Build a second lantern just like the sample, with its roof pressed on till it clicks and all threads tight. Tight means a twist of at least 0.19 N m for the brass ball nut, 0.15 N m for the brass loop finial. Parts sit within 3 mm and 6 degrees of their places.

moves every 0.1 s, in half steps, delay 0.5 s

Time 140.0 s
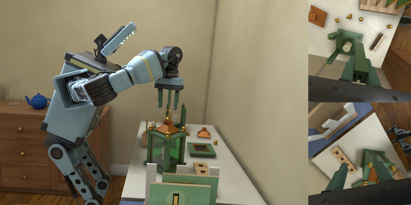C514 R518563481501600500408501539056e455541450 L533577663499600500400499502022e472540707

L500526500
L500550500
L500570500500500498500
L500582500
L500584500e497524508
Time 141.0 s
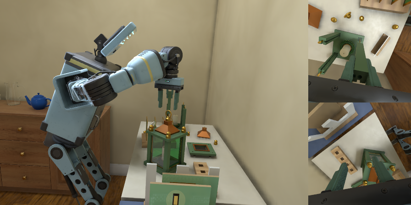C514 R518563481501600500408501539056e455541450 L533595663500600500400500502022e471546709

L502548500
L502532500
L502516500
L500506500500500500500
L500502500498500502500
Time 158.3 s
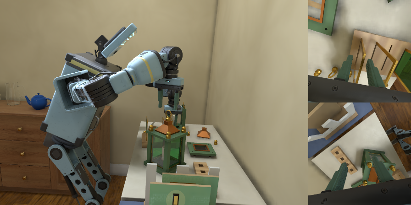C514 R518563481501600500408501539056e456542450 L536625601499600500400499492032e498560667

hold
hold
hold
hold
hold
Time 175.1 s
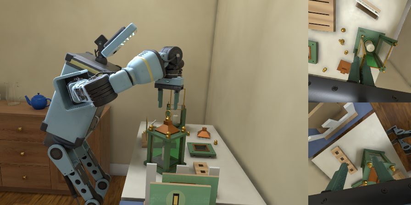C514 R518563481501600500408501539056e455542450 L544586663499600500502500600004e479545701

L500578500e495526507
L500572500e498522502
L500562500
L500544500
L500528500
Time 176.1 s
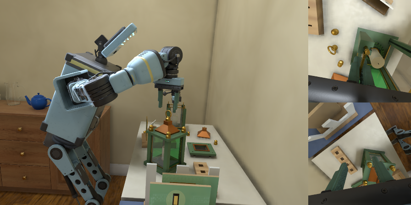C514 R518563481501600500408501539056e455542450 L544621663499600501502499600004e478559703

L500500500
hold
hold
hold
hold
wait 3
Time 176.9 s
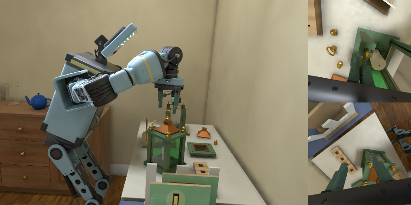C514 R518563481501600500408501539056e455542450 L544622663499600501502499600004e479560703

L500500500500500500516
hold
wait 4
L500488500
L500472500
L500444500
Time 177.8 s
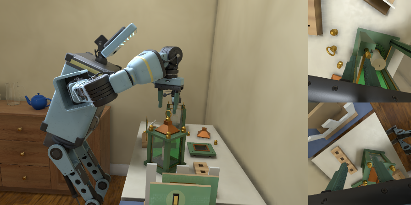C514 R518563481501600500408501539056e455542450 L544622663499600501502499600020e479560703

L498422498500498500500
L491410485500490500500
L477418470500478500512
L459452446500460500500
L445490429500446502500
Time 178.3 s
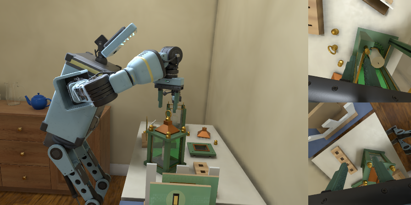C514 R518563481501600500408501539056e455542450 L544616663499600501502499600020e478558703

L436510415500438502500e507494491
L434516412500434500500
L432516410500432500500
L432518412498432500500
L434518412498432500500
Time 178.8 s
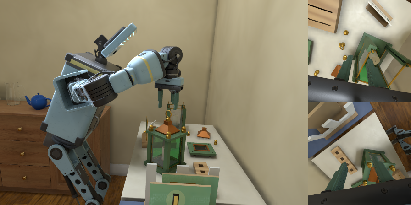C514 R518563481501600500408501539056e455542450 L536600652500600501474499597032e478552703

L434518412500432500500
L432518410500432502500e534498451
L434518412498434500500e533496447
L438516419498438500500
L445514431498446500500
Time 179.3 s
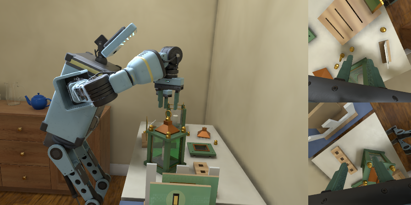C514 R518563481501600500408501539056e455542450 L518605628500600501423500564032e483552697

L457510442500456500500
L466510455500464500500
L477508470500476500500
L486504481498486500500
hold
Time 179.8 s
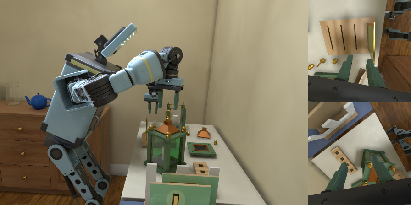C514 R518563481501600500408501539056e455542450 L503609607500600501401500516032e491551685

L498500498500498500500
hold
hold
hold
L500510500498500502500
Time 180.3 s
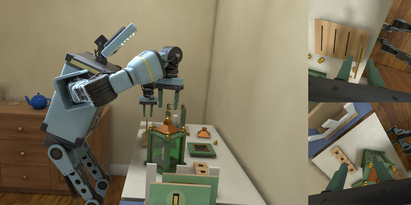C514 R518563481501600500408501539056e455542450 L496611598501600500400501492032e495552675

L500520500
L500536500
L500548500
L500552500
L500546500
L500534500e500512498
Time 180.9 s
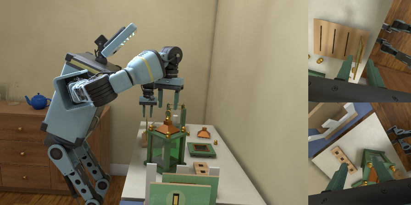C514 R518563481501600500408501539056e455542450 L495613598500600500400500491032e495554675

L500520500
L500508500
hold
hold
L500500500500500500468
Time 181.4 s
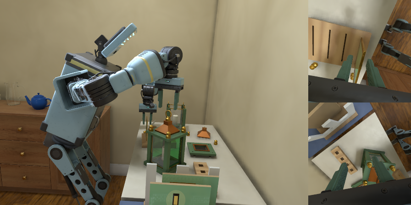C514 R518563481501600500408501539056e455542450 L495625598500600500400500491032e495560674

hold
hold
hold
hold
hold
hold
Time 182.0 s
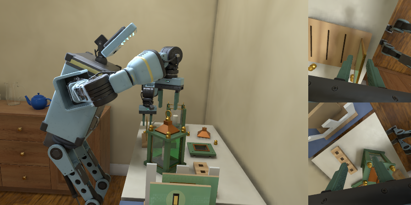C514 R518563481501600500408501539056e455542450 L495626598500600500400500491022e495560674

hold
L500488500
L500472500
L500448500
L502434502
L509430515
L517436533
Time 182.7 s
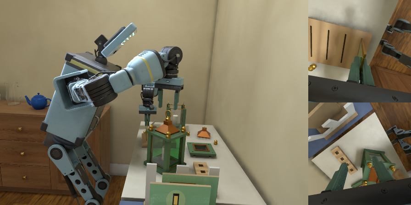C514 R518563481501600500408501539056e455542450 L495625598500600500400500491004e495560674

L527444554500502500500
L537450571500504500500
L541452581e462476568
L542450583502504500500e460474564
L542448583
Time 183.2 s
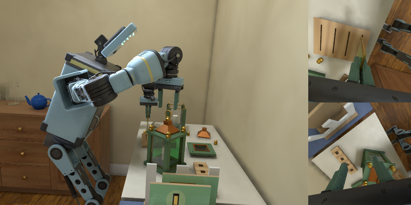C514 R518563481501600500408501539056e455542450 L497611600500600500400500491004e495554676

L544446584502504500500
L544450584
L544450584500502500500
L544450582500502500500
L544448584502504500500
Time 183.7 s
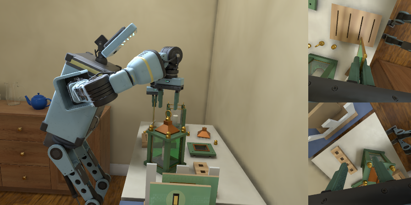C514 R518563481501600500408501539056e455542450 L508595622500600500400500494004e484546695

L544448582502504498500e476484520
L544448582e479484516
L541450581500502500500e483484512
L541454579500504500500e487478507
L539474575e487480507
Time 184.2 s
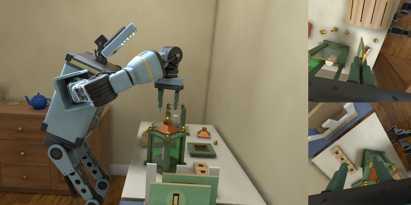C514 R518563481501600500408501539056e455542450 L519582645499600500400499497004e475544705

L536498569502502500500e491492507
L524526548
L512546523
L505542506
L502526500
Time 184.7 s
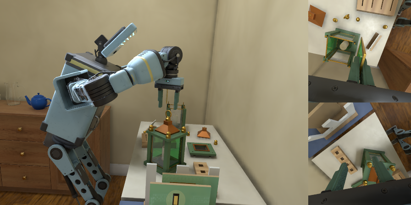C514 R518563481501600500408501539056e455542450 L530570667499600500400499500004e470539708

hold
hold
L500500500
hold
hold
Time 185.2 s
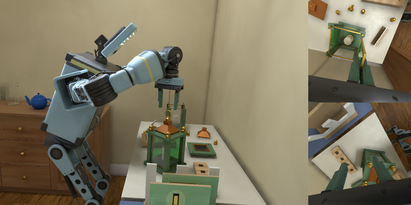C514 R518563481501600500408501539056e455542450 L534578674499600500400499501004e469542710

hold
L498500498500502500500
L498504498
L498508500500502500500
L498510500
L500510500
L500510500
L500508500
hold
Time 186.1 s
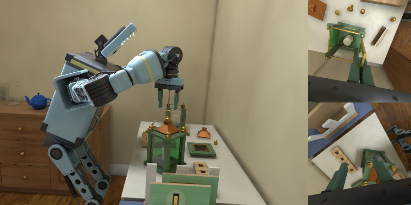C514 R518563481501600500408501539056e455542450 L533580673499600500400499502004e468543710

hold
hold
L500512500
L500528500
L500552500
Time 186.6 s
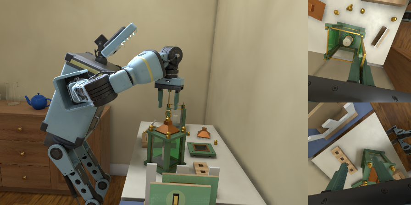C514 R518563481501600500408501539056e455542450 L533583674499600500400499502004e468544711

L500568500
L500578500
L500578500500502498500e495520507
L498580500
L500578500
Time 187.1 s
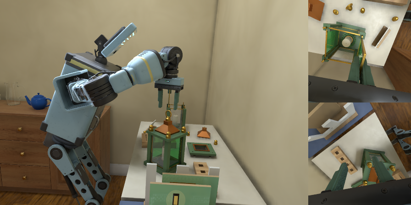C514 R518563481501600500408501539056e455542450 L533589674499600500400499502004e468546712

L500572500
L500562500
L500544500
L500528500
L500518500
